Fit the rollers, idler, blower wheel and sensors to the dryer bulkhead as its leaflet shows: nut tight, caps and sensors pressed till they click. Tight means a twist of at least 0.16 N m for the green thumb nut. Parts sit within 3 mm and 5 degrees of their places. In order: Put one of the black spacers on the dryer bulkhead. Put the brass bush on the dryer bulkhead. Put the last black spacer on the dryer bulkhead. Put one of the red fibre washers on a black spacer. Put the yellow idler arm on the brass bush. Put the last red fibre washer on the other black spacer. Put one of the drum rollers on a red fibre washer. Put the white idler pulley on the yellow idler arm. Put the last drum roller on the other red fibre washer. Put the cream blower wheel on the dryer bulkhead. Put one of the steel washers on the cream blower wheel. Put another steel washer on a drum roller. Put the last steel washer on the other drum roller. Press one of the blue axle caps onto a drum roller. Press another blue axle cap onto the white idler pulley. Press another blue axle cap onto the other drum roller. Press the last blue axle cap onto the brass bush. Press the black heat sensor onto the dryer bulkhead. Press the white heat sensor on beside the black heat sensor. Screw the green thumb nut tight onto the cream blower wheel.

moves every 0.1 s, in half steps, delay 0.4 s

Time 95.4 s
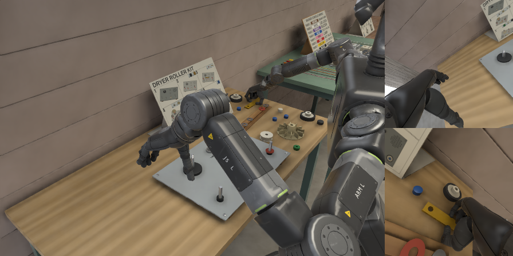C531 R580694629500600500425500566011t518528606i518565608m506545563r490542557l478541551e658606581 L484617398500600500582500443096t515512623i521394624m504394625r487393622l472396602e548608333

R465476390
R462482384500498500500
R462486384
R461488386
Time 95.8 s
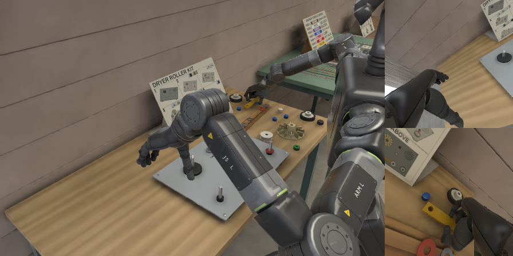C531 R577690620500600500425500566011t518528607i518564608m506545562r490542556l478541551e659601581 L484617398500600500582500443096t515512623i521394624m504394625r487393622l472396602e548608333

R461488386
R462488384
R464490386
R462490384500500497500
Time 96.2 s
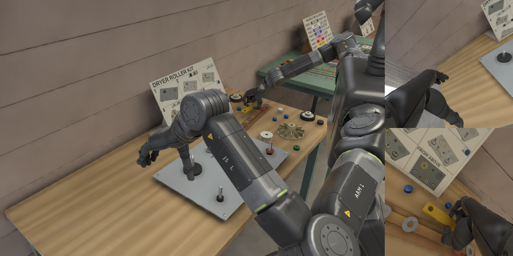C531 R571686601500600501424500565011t518528607i518564608m506545562r490542556l478541551e659601581 L484617398500600500582500443096t515512623i521394624m504394625r487393622l472396602e548608333

R462488384
R464488386e435586487
R464490386500498500500e426584479
R464490386
